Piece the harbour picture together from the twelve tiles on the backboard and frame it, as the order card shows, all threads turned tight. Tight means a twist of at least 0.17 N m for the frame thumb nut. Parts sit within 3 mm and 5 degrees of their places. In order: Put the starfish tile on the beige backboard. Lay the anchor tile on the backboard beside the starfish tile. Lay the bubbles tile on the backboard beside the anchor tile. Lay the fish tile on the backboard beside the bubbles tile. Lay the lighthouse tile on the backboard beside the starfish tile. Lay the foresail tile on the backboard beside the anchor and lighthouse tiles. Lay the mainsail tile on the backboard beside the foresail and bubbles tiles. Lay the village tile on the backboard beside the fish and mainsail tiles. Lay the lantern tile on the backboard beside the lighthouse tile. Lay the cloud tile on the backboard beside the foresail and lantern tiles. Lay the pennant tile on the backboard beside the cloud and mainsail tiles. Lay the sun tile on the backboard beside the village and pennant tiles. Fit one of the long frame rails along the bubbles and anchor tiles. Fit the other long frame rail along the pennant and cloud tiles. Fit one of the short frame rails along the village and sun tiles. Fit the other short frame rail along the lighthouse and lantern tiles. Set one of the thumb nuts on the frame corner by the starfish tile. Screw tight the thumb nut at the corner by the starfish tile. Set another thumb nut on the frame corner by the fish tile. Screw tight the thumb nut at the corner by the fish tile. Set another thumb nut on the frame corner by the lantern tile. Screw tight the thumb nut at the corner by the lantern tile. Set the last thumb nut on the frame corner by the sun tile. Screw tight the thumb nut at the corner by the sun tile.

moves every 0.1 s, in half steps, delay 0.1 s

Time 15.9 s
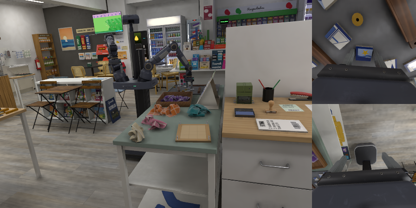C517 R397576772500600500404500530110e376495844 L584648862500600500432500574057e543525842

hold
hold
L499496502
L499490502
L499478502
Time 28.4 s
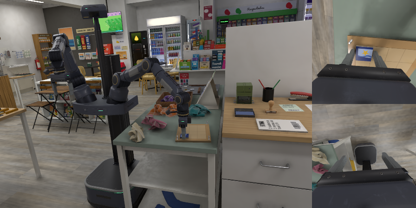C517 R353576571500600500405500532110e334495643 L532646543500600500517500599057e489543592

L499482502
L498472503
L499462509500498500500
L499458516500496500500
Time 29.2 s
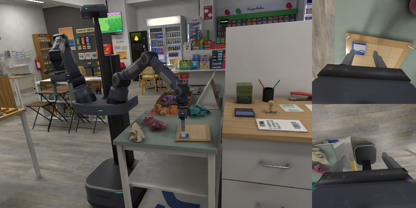C517 R353576570500600500405500532110e334495643 L532635550500600500508500600057e487532598

L499454620500460500500
L499456623500458500500
L500462621500458500500
L499468623502458501500
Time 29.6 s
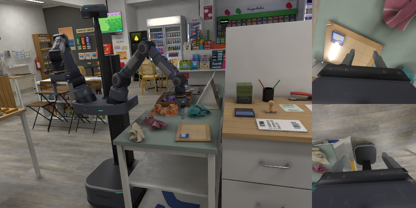C517 R353576571500600500405500532110e334495643 L532625575500600500480501598057e483516611

L499474613502462501500
L498482595500468500500
L499488569500478500500
L499494540502488501500
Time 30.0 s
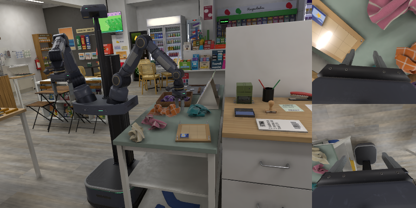C517 R353576571500600500405500532110e334495643 L532620598501600500453501588057e479507621

L499496519502494501500
hold
hold
hold
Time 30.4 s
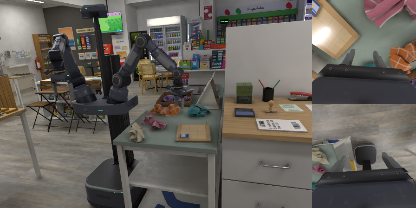C517 R353576571500600500405500532110e334495643 L532619603500600500448500585057e479506623

B497500500
B487500500
L499498504 B472500500
B458500500
B447501500
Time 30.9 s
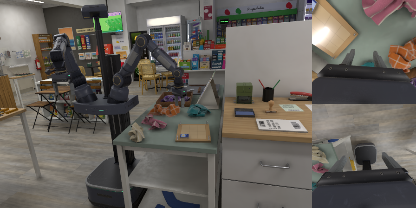C517 R356576577500600500405500532110e337495654 L534619610500600501448499585057e482506633

B440501501
B439500501
B439500500
B444501500
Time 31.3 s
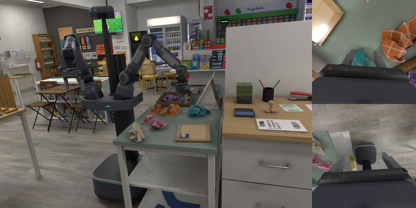C517 R364576601500600500405500532110e345495677 L543619634500600500448500585057e490506657

B453501500
B466500501
B480500500
hold
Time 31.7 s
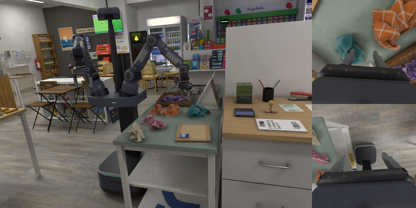C517 R370575618500600500405500532110e350495690 L549619651500600500448500585057e495506670

B499500500
B499500501
B497500500
B496500500
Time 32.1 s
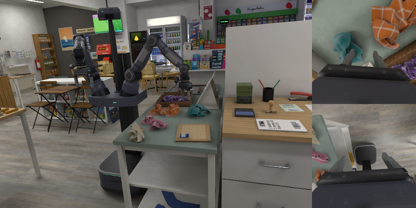C517 R370576619500600500405500531110e351495692 L549619652500600501448499585057e496506672

B495500500
B495500500
B494500500
B493500500
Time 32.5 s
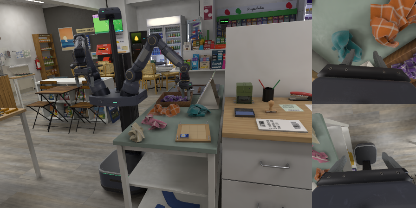C517 R371576621500600500405500531110e351495694 L550619654500600500448500585057e496506674

B492500500
B492500500
B491500500
B491500500
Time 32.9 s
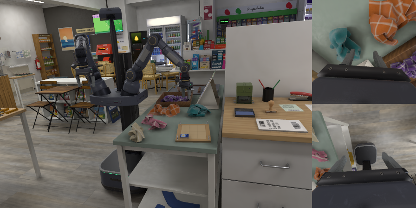C517 R372576624500600500405500531110e352495697 L551619657500600500448500585057e497506677

B490500500
B490500500
B489500500
B489500500
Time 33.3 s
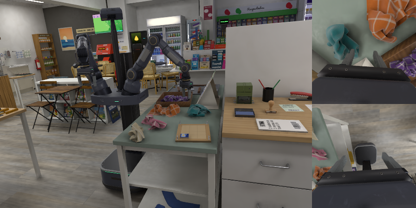C517 R374576629500600500405500531110e354495702 L552619662500600500448500585057e499506682

B489500500
B489500500
B489500500
B489500500
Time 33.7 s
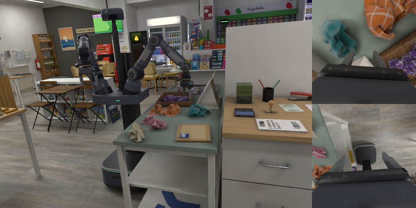C517 R375576633500600500405500531110e355495705 L553619665500600500448500585057e500506685

B489500500
B489500500
B490500500
B491500500
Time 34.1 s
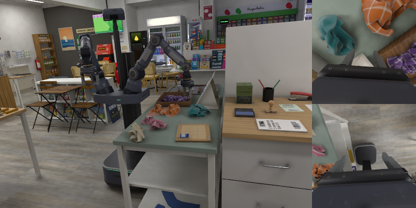C517 R376576637500600500405500531110e357495710 L555619670500600500448500585057e501506690

B491500500
B491501500
B492501500
B493500500
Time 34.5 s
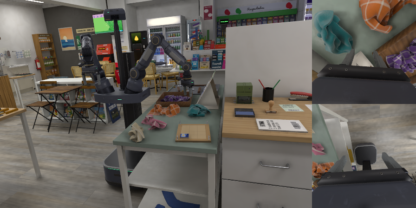C517 R378576641500600500405500531110e358495713 L556619673500600500448500585057e503506693

B493500501
B494500501
B495500500
B496500500
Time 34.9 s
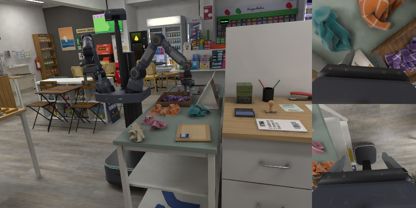C517 R379576643500600500405500531110e359495716 L557619676500600500448500585057e504506696

hold
B498500500
hold
hold
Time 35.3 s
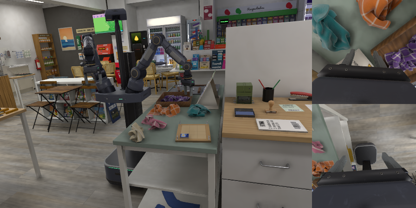C517 R379576644500600500405500531110e359495717 L557619678500600500448500585057e504506697

hold
hold
hold
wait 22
B497497500
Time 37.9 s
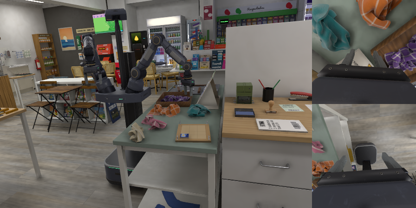C517 R379576645500600500405500531110e359495717 L558619678500600500448500585057e504506697

B490488500
B482478500
B480475500
B485481500
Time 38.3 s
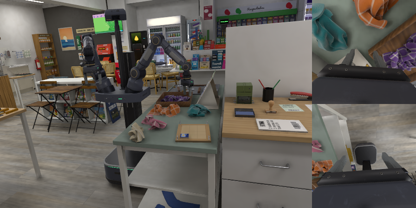C517 R375576651500600500405500531110e354495726 L553619684500600501448499585057e499506706

B493493500
B492500500
B484502500
B473501501
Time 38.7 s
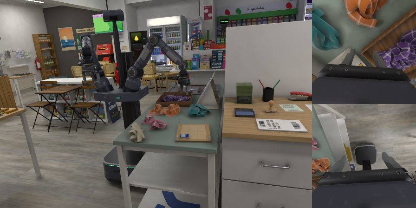C517 R373576655500600500405500531110e353495728 L551619688500600501448500585057e498507708

B463501501
B454501500
B448501500
B441501500
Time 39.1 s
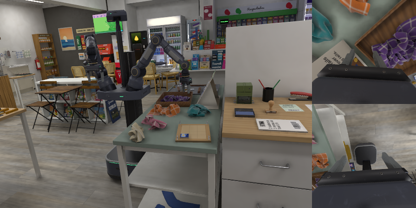C517 R379576672500600500405500531110e360495748 L558619705500600500447500585057e505506728

B437502500
B433502500
B429502501
B429502501
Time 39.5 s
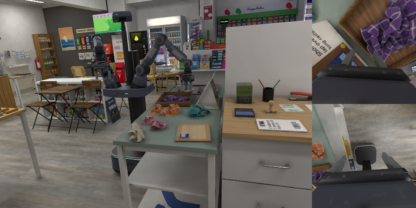C517 R388576697500600500405500531110e370495774 L567619731500600501448499585057e515506754

B430502501
B433501500
B436501500
B441502500
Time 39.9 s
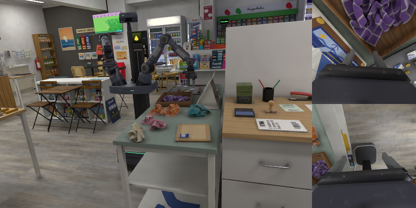C517 R398576725500600500405500531110e379495801 L577619759500600500447500585057e524506781

B445502501
B453501500
B462501500
B470501500
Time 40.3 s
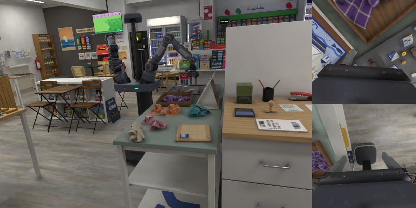C517 R406575745500600500405500531110e385495816 L584619778500600500447500585057e530506797

B480500500
B490500500
hold
hold
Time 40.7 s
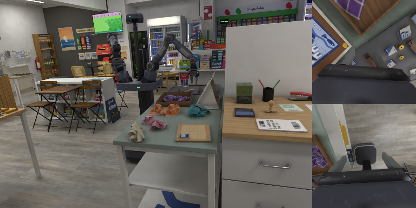C517 R408576753500600500405500531110e388495825 L587619787500600500447500585057e533506806

hold
hold
hold
L504498505500498500500
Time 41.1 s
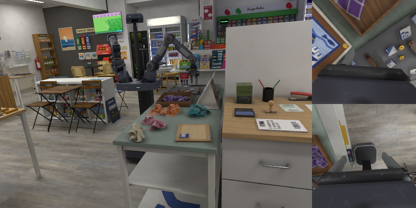C517 R408576753500600500405500531110e388495825 L587619786500600500447500585057e533506806

L510500509500494500500
L526502522500486500500
L544504535498478499500
L564512548498468499500
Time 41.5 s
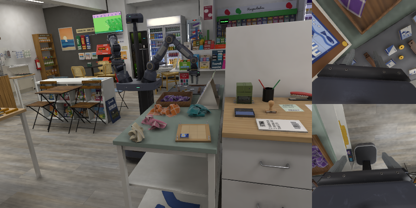C517 R408576753500600500405500531110e388495825 L589620788500600501443499582057e535508806

L579520558500460500500
L586530565500456500500
L586536565500456500500
L588544566498456499500
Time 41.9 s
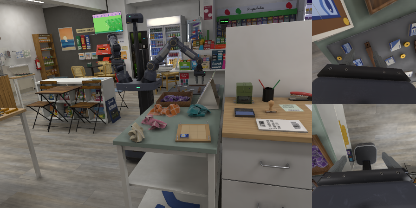C517 R408576753500600500405500531110e388495825 L605624799500600500423499564057e544516806

L584550561498458499500
L574550555501462498500
L556542542501470498500
L532524524499482497500
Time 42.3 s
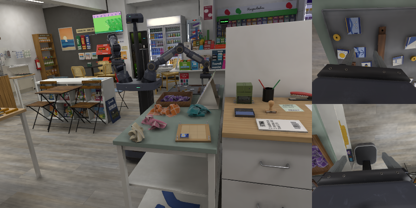C517 R408576753500600500405500531110e388495825 L624635813499600500406499535057e559536810

L515510513498492499500
L506502506
hold
hold
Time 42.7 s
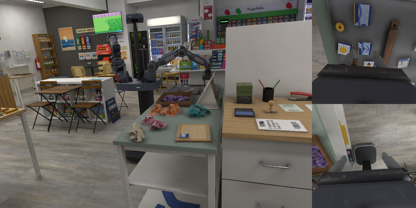C517 R408576753500600500405500531110e388495825 L628638816500600499404500530057e561539811

hold
hold
hold
L498498499
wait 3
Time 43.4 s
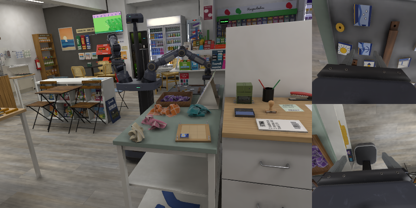C517 R408576753500600500405500531110e388495825 L628638815500600500405500530057e561539811

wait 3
L498500503
L497504505500502500500
L496512507500504500500
L497520505
L498526503
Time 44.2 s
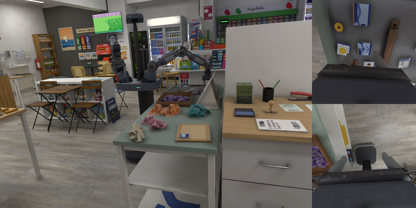C517 R408576753500600500405500531110e388495825 L627639816500600500405500531057e561539811

L499530502
L499528502
L499524502
L499516502
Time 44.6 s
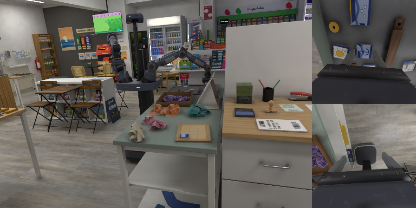C517 R408576753500600500405500531110e388495825 L627646816500600500405500531057e563544811

L499508502
hold
hold
hold
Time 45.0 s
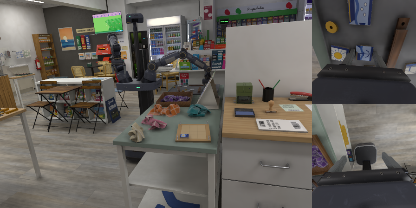C517 R408576753500600500405500531110e388495825 L627648816500600500405500531057e563545811

L499498502501500498486
hold
hold
hold
hold
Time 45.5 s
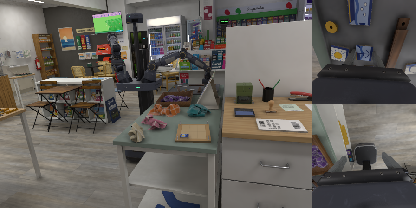C517 R408576753500600500405500531110e388495825 L627648816500600500405500531049e563544811

hold
L497496501
L497492501
L499480502
L499466502
L497456501
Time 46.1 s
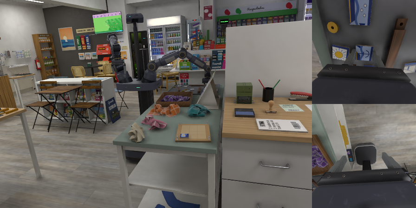C517 R408576753500600500405500531110e388495825 L627646816500600500405500531049e562543811

L492452497
L482454488
L467456473
L450456456
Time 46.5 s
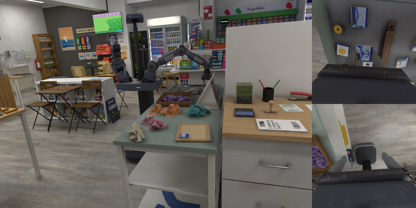C517 R408576753500600500405500531110e388495825 L624635813501600500405501531049e558533809

L433452442
L421452435
L417454430
L417458427
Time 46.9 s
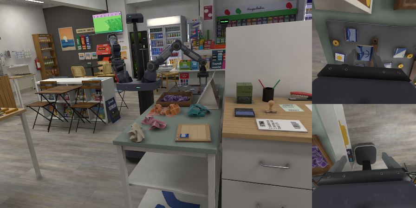C517 R408576753500600500405500531110e388495825 L608626799501600500405501532049e546519804

L420464432
L426470438
L438478449
L459486465499500502500
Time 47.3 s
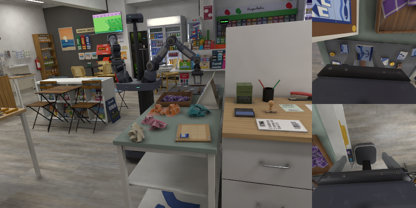C517 R408576753500600500405500531110e388495825 L593620786501600500405501532049e535510801

L476492482
L489496495
hold
hold
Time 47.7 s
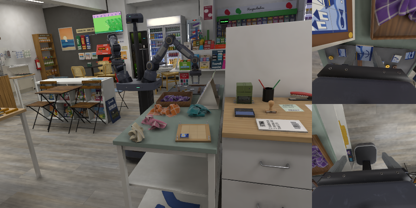C517 R408576753500600500405500531110e388495825 L590619783500600500405500531049e534509801

hold
B502500500
B506500500
B511500500
B518500500
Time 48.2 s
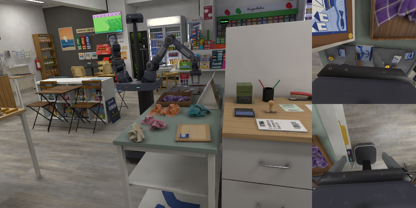C517 R408576751500600500405500531110e387495823 L589619781500600500405500531049e533509799

B524501500
B531501500
B536501501
B541500501
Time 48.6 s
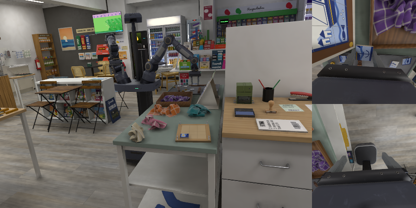C517 R404576739500600500405500531110e384495811 L586619769500600500405500531049e529509787

B546500500
B551501500
B556501501
B561501501
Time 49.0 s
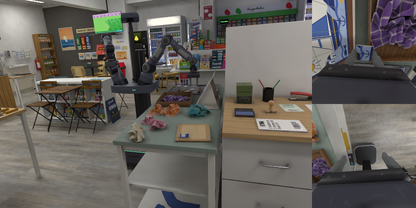C517 R399576722500600500405500531110e379495797 L581619752500600500405500531049e525509773

B564501500
B566501500
B570501500
B572502501
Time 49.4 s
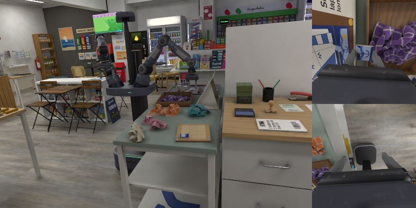C517 R390576692500600500405500531110e370495764 L572619723500600500405500531049e515509741

B575502501
B575501501
B577501500
B576501500
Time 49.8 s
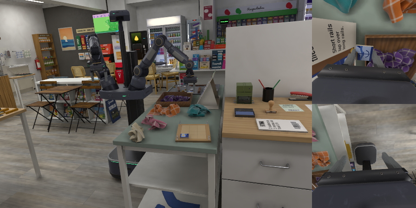C517 R382576665500600500405500530110e363495742 L564619696500600500405500531049e508509718

B574501501
B573501501
B572502500
B570502500
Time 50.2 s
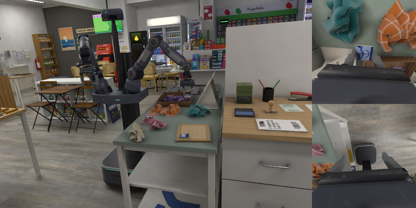C517 R373576635500600500405500530110e353495711 L555619666500600500405500531049e499509688

B570501501
B566501501
B562501500
B557501500
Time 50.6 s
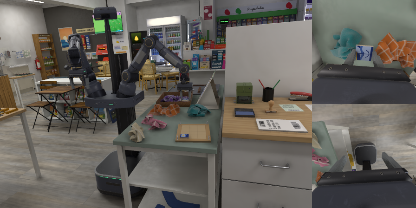C517 R364576604500600500405500530110e343495677 L546619635500600500405500531049e489509654

B554501501
B549501501
B545501500
B538500500
